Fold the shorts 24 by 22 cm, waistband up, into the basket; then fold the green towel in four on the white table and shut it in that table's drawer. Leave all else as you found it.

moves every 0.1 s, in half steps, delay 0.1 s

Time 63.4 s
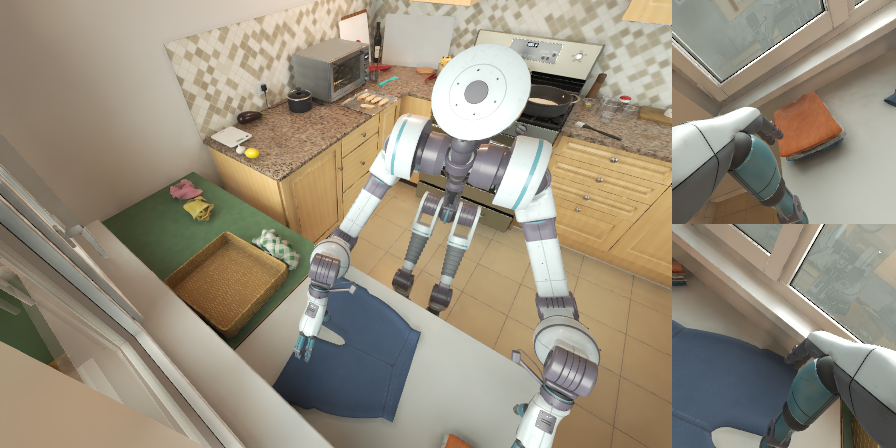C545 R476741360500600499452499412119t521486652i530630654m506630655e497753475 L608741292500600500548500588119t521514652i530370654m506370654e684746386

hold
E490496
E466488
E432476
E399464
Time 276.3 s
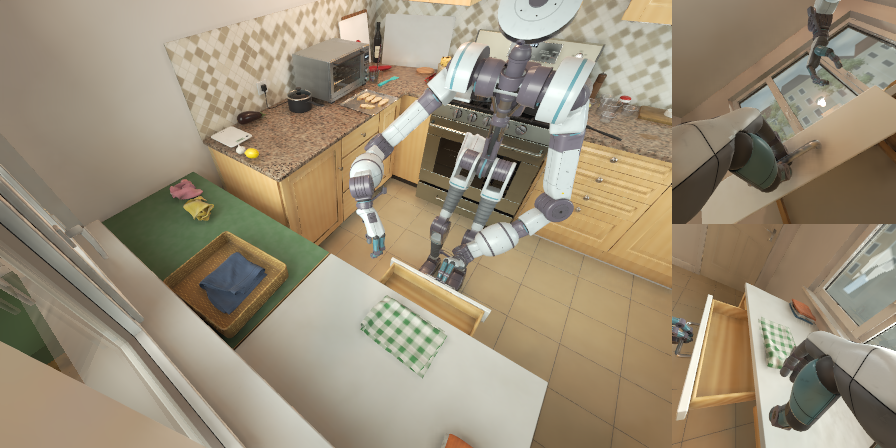C545 R529734450495600493530495405053t522521654i530595654m506595654e545704585 L607794447443535426521594527000t522450652i529434654m506436654e738738508

L525498532e524502522
L525498532
L526498533
L526498533
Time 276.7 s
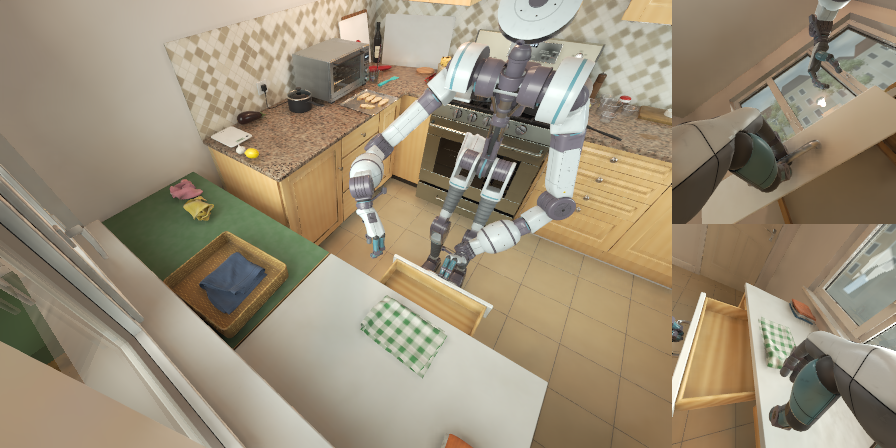C545 R529734450495600493530495405053t522521654i530595654m506595654e545704585 L611794452443535426521594527000t522450652i529434654m506436654e742738512

L525498532
L525498532
L525500532
L526500533
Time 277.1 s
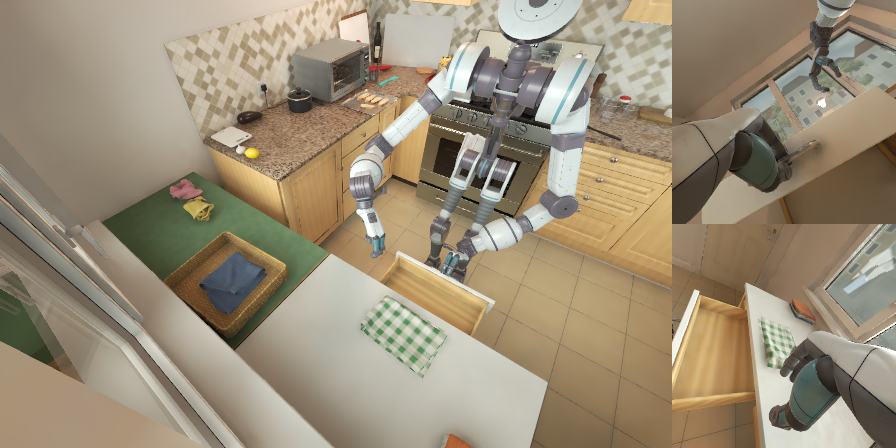C545 R529734450495600493530495405053t522521654i530595654m506595654e545704585 L614794457443535426521594527000t522450652i529434654m506436654e746738514

L526498533t503478491i500519491m500506497
L525498532
L517500522
hold
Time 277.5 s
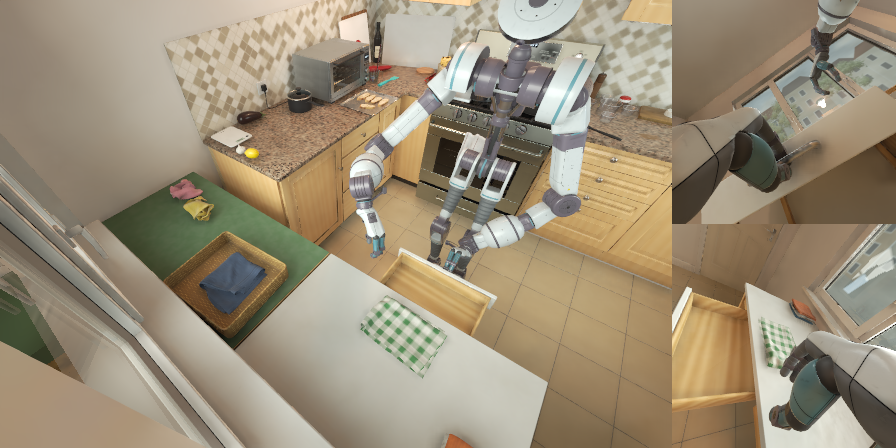C545 R529734450495600493530495405053t522521654i530595654m506595654e545704586 L618794462443535426521594527000t521450652i527434654m506436654e749737516

hold
Li503520491
Lt502483494i503517493m500504498
L507498505t501494498i501505498m500501499
L505498503t500501500i500499500m500499500
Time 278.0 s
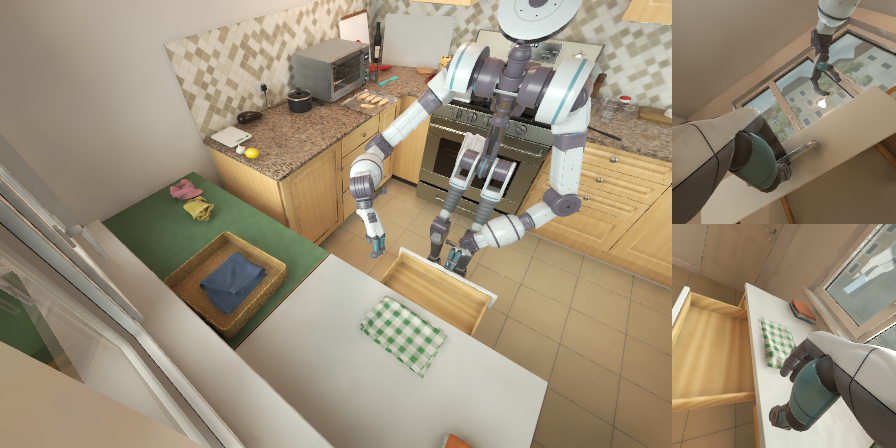C545 R529734450495600493530495405053t522521654i530595654m506595654e545704585 L618794463443534426521594527000t521450652i526434654m506436654e750737516

hold
L502500503t500501500i499500500m500499500
L502500503i499500500
Lt500502499i499498499m500497499
Lt500508500i500492500m500490500
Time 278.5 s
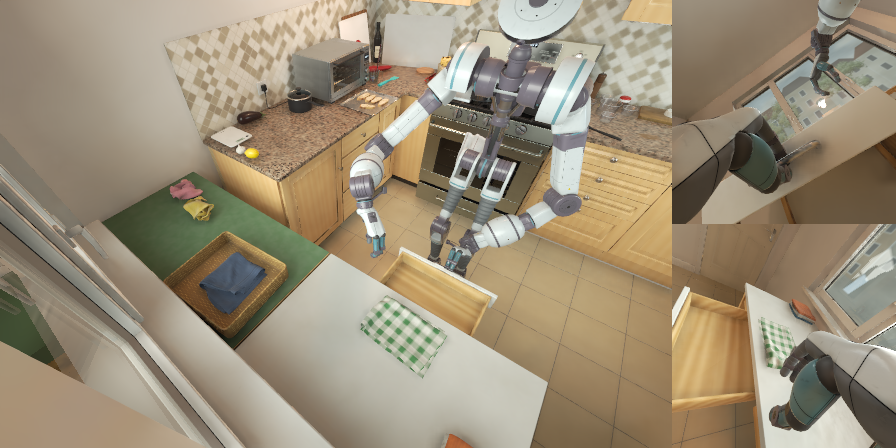C545 R529734450495600493530495405053t522521654i530595654m506595654e545704585 L619794463443534426521594527000t521453652i526432654m506434654e750737516

Lt500514501i501486500m500485500
Lt500515501i503485500m500483500
Lt501513501i504488500m500487500
Lt501512500i503490500m500490500
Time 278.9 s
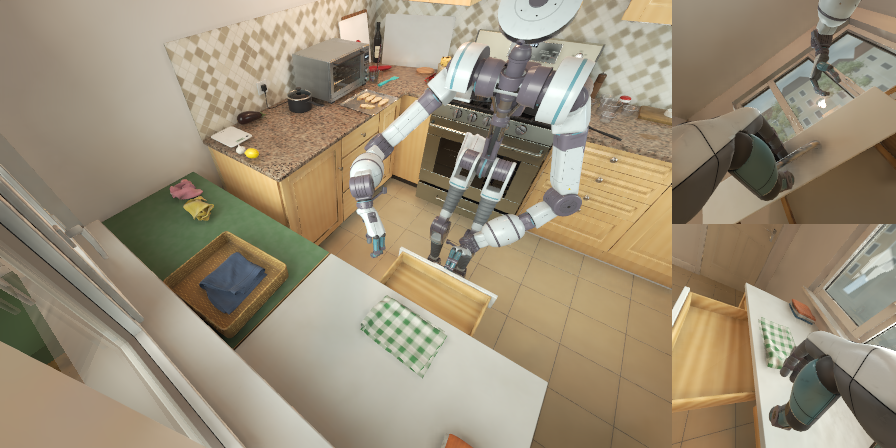C545 R529734450495600493530495405053t522521654i530595654m506595654e545704585 L619794463443534426521594527025t521465653i526419654m506419654e750737516

Lt500511501i502491501m500491501
Lt500511500i501491500m500491500
Lt500506500
Li500496500
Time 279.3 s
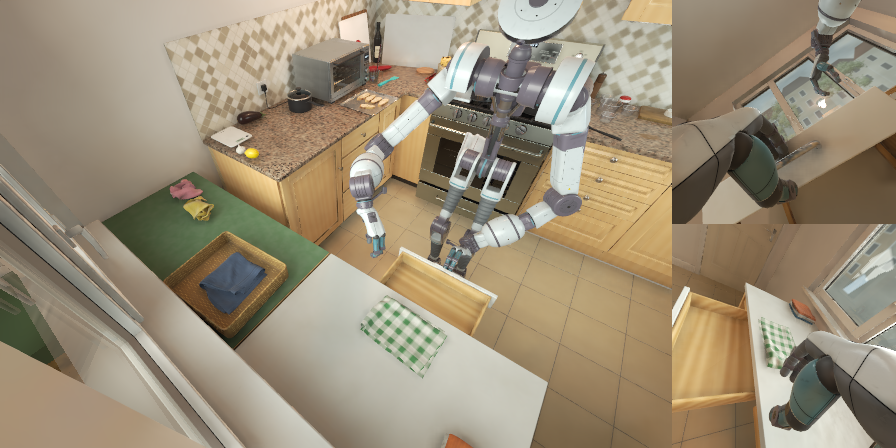C545 R529734450495600493530495405053t522521654i530595654m506595654e545704585 L619794463443534426521594527051t521478653i530407655m506407655e750737516

Lm500499500
Rt500499499i500502500m500502500 L502500503
L513498520502500499500
Rt500498500 L526494536503500498500
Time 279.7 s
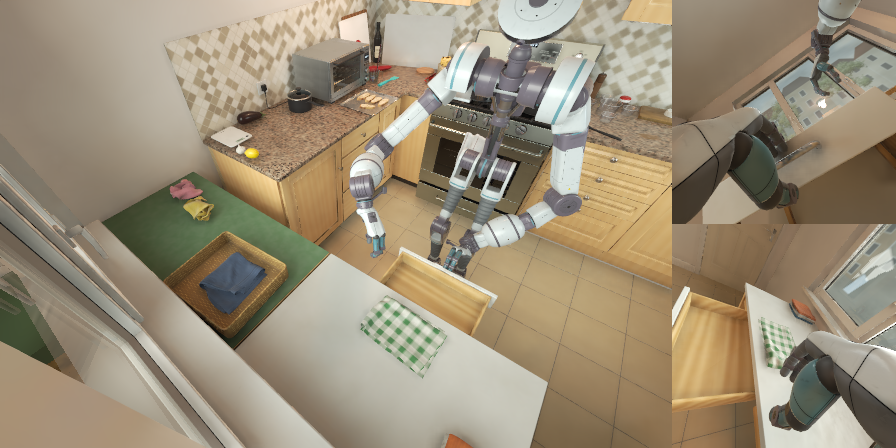C545 R529734450495600493530495405054t522521654i530595654m506595654e545704585 L619794463443534426521594527058t521481653i530403655m506403654e750737517

Rt500499500 L530490538503500498500
L524486524503500498500
R500500497 L516480508508504494500
R501502494 L512472496513508490500
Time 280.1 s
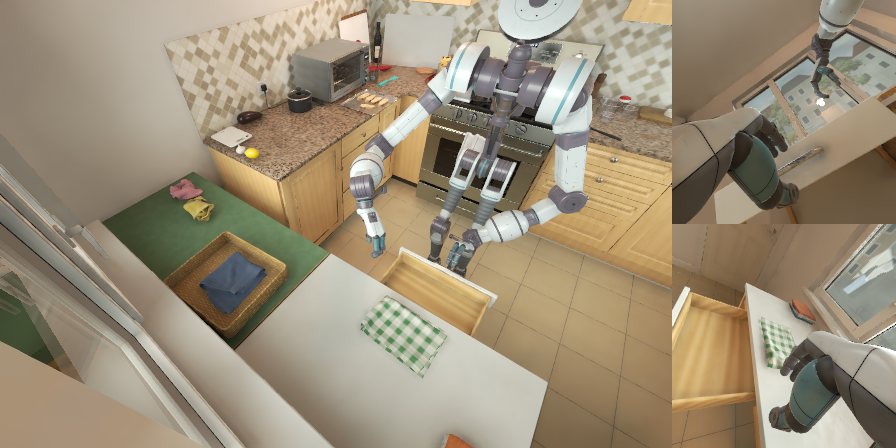C545 R529734451495600493530494405057t521519653i530596654m506597654e545704585 L624792470443537426523593529058t521481653i530403655m506403654e757735520

R504502492500502500500 L513460487513510487500
R505502491 L515450486513510487500
R506502488 L513442485514510489500
R505504486 L512440486514510489500
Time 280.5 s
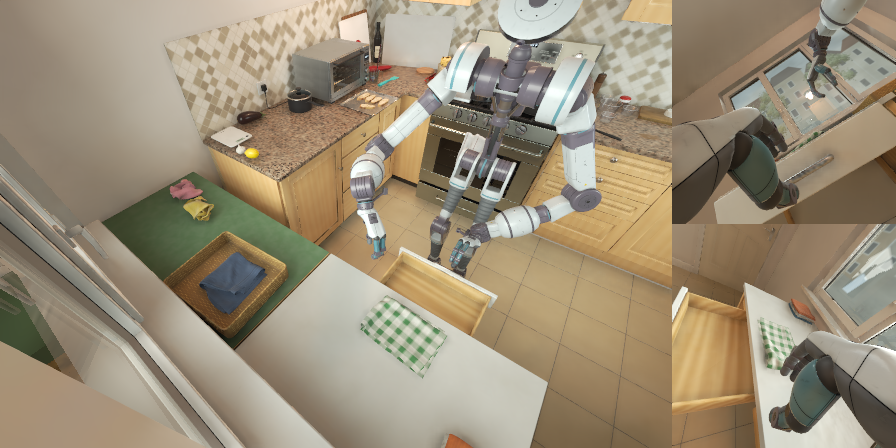C545 R530734449495600493529494405057t521519653i530596654m506597654e546704584 L627784468443549434533587536058t521481653i530403655m506403654e769729516

R505504486500502500500 L509444483513510487500
R505504486 L506448482513508487500
R506504485500502500500 L502454480509508485500
R506504482502502499500 L499456476506510482500
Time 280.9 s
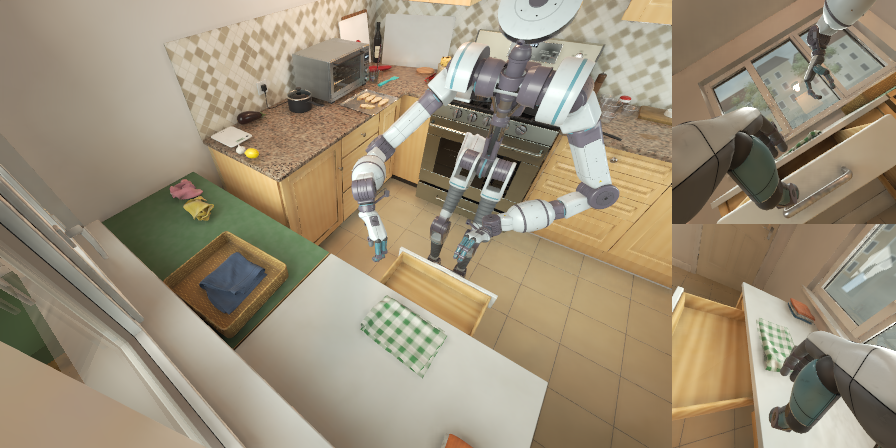C545 R530735446495600493528494404057t521519653i530596654m506597654e547705582 L629774466444560443542580542058t521481653i530403655m506403654e779722511

R508504481 L494456467505510481500
R508506478500502500500 L487456457505510481500
R508510478500504500500 L483458450505510481500
R508510478502504499500 L480458445505510481500
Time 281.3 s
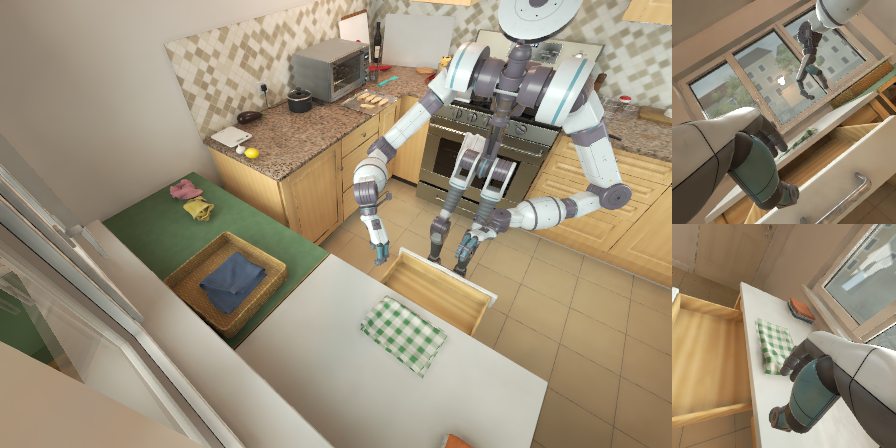C545 R532736442495600493527495404057t521519653i530596654m506597654e548705578 L628764459450571450557570543058t521481653i530403655m506403654e782717502

R509508475 L476458440505510481500e481450391
R510508474502502499500 L472460435507510479500
R509508473 L470464429507510479500
R509510473500504500500 L469470431507510479500
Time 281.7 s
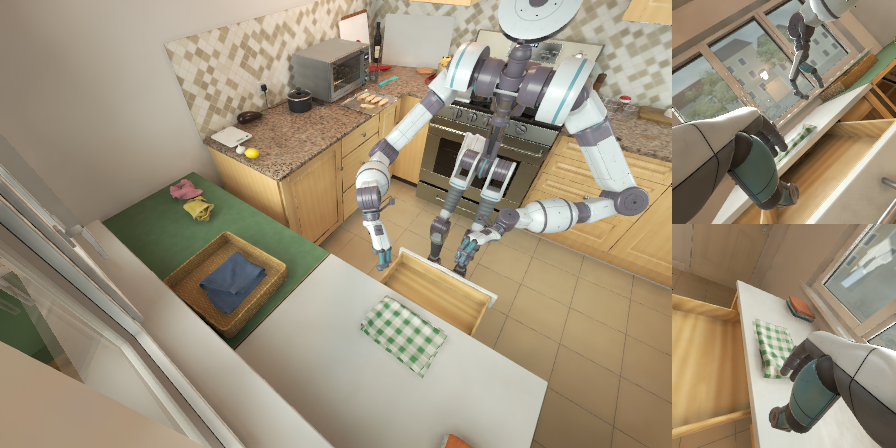C545 R534738437496600495525496403057t521519653i530596654m506597654e550705573 L623756446458579456570559540058t521481653i530403655m506403654e779707481

R507510474500504500500 L467472432507510479500
R510510474 L467476435507510479500
R510510474500502500500 L467482435507510479500e452442419
R509512473502504499500 L466490437507510479500e449444425
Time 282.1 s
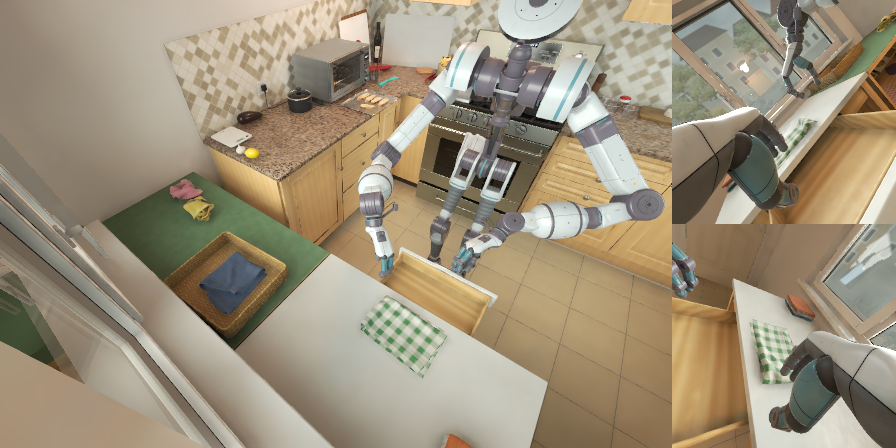C545 R536740431497600495523496403057t521519653i530596654m506597654e552704567 L617750432467587463581546537058t521481653i530403655m506403654e770696461

R509510473 L466494440508510484500
R509510473500502500500 L466498443510512487500
R508512471500504500500 L464500441511512489500
R508510468500504500500 L459498438510510490500
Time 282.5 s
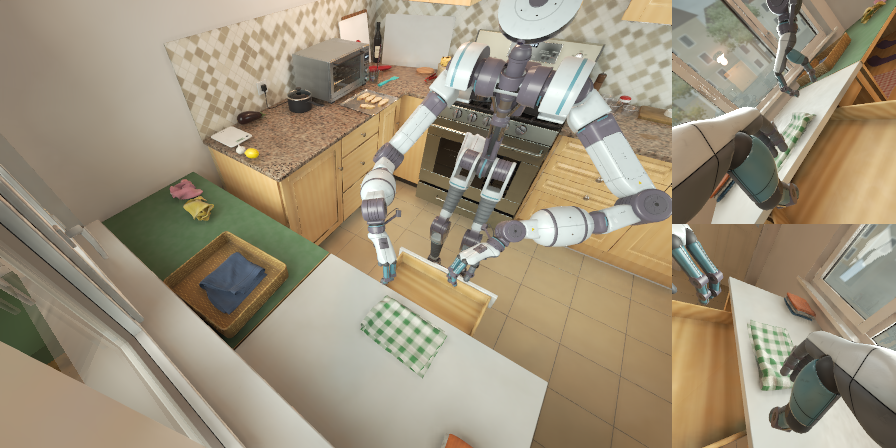C545 R538742425497600496521497402057t521519653i530596654m506597654e555704561 L610750419476592470588533533058t521481653i530403655m506403654e759686448

R508512468500504500500 L456502438510510490500
R510514467 L455504439510512490500
R508514468502502499500 L455502439510512490500e430448453
R507514469502504499500 L454504442510510490500e424446458
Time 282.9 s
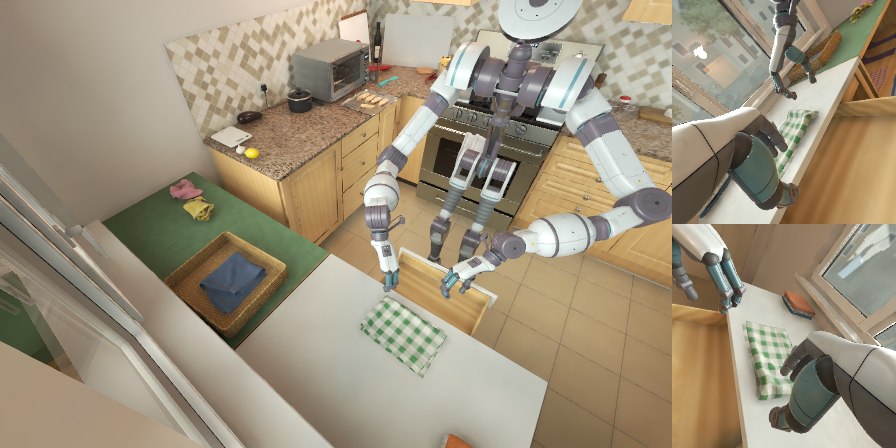C545 R540745418498600497518497402057t521519653i530596654m506597654e558703555 L601750406482596478593524527058t521481653i530403655m506403654e746677438

R507516469 L457506442511510489500e422452465
R507512469500504500500 L456504443510510490500e419458472
R509518473 L458508446510510490500e420468479
R506518475500504500500 L461508450510510490500e420482489
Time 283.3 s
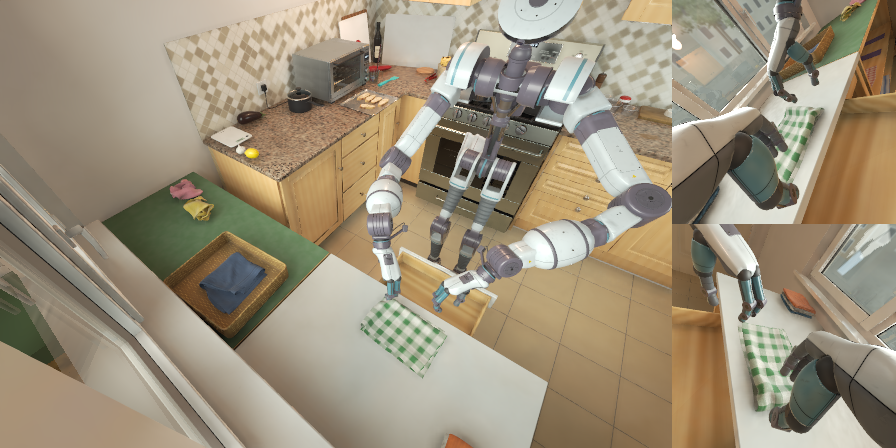C545 R542748412498600498516498401057t521519653i530596654m506597654e561701548 L592752393488598486597515521058t521481653i530403655m506403654e730667430

R504516476500504500500 L464508454510512490500e422494495
R503516478500504500500 L466510460509510488500
R504522482 L470516465507506492500
R502520483500500500500 L473518468505502496500
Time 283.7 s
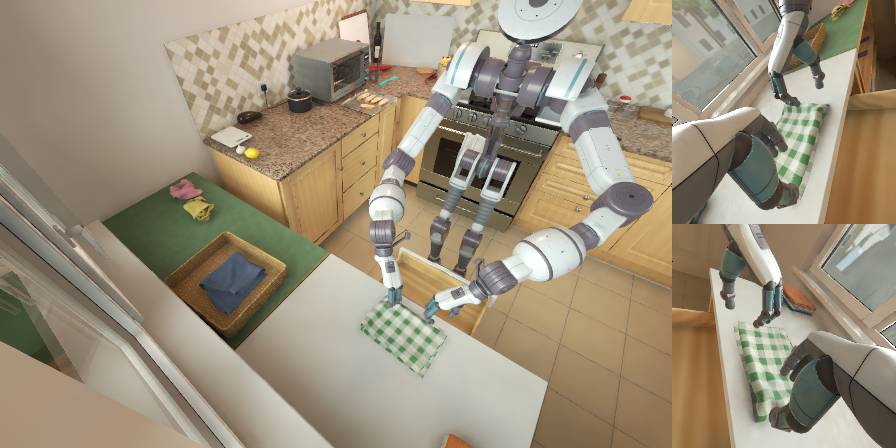C545 R543752407499600499513499401057t521519653i530596654m506597654e564700542 L585754383495600494599506514058t521481653i530403655m506403654e712665428

R502522486502500499500 L478526469505500496500
R503526488 L478532472505500496500
R500526487 L479534473503500495500
R500526490500500500500 L483534478502500496500
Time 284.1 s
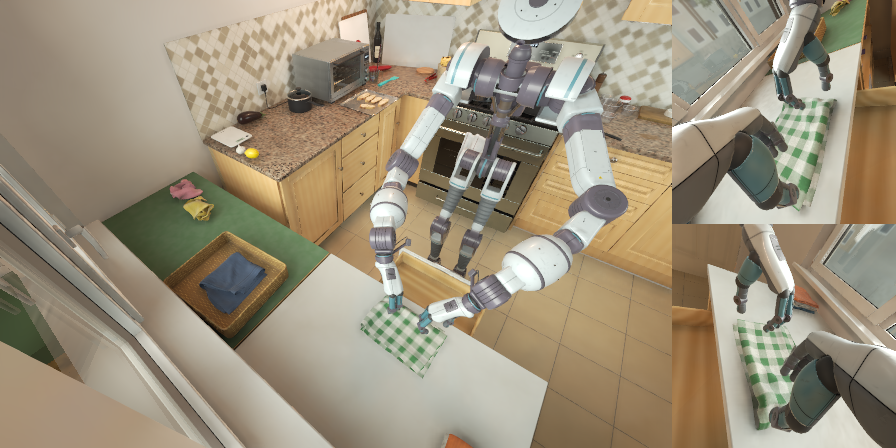C545 R544756404500600500513500401057t521519653i530596654m506597654e566698538 L580758377498600498599502513058t521481653i530403655m506403654e699670431

R501516494 L489522489
hold
L502498499
hold
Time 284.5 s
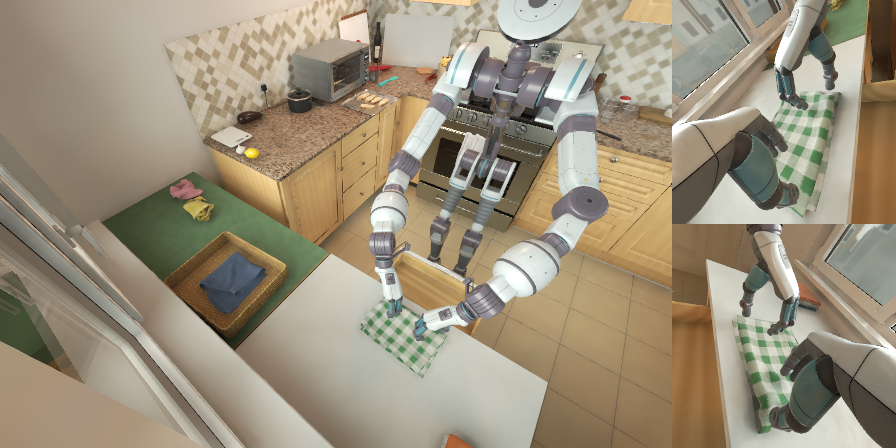C545 R543761402500600500513500401057t521519653i530596654m506597654e568697536 L577764374500600500599500512058t521481653i530403655m506403654e691672434

hold
hold
R499502498 L499502498
hold
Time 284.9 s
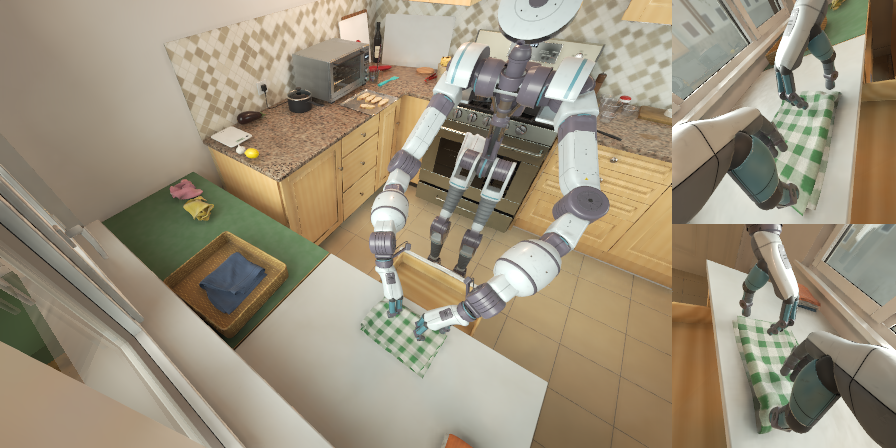C545 R544761402500600500513500401057t521519653i530596654m506597654e568698536 L577764374500600500599500513058t521481653i530403655m506403654e691672434

hold
hold
R498514501 L497510500
R498528501 L494522499
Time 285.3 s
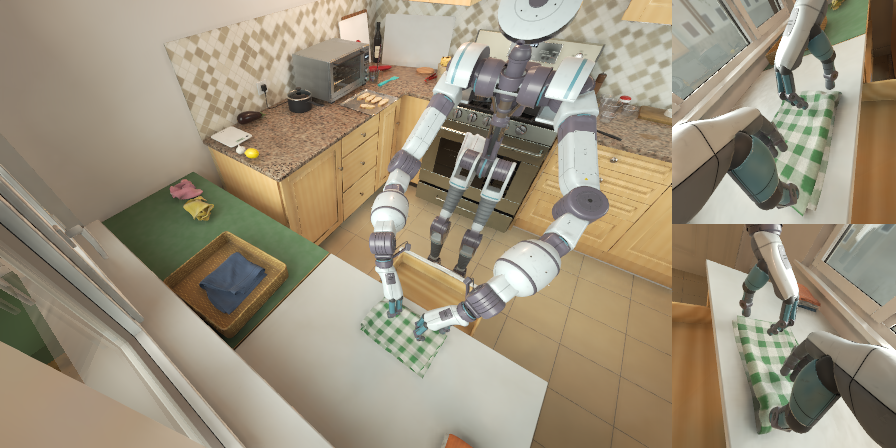C545 R544761402500600500513500401057t521519653i530596654m506597654e568697536 L577764374500600500599500513058t521481653i530403655m506403654e691672434

R500532500 L493526501
R499524498 L494518499
R500516500 L497512500
R503514500 L501514502
